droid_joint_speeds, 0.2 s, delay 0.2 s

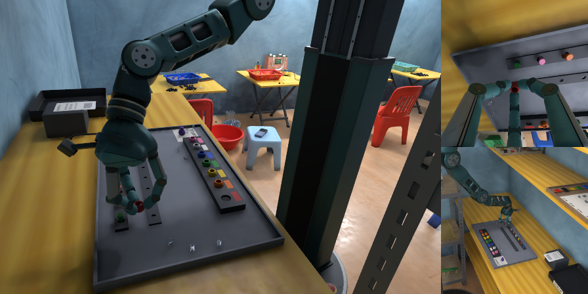R joints -7 30 41 35 -42 133, 562 115 59, -6 9 -99, -81 -59 -1, 15, tips 0 -15 152, 14 8 152, -14 8 152. Torso joints 826. Base. Camera 671 536 394, -50 -74 -46, -84 54 5

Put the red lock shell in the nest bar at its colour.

[0.03, -0.09, 0.18, 0.28, -0.62, -0.89, 1.00, 0.000, 0.000, 0.000, 0.000, 0.000, 0.000, 0.000, 0.000, 0.000, 0.000, 0.000, 0.000, 0.00]
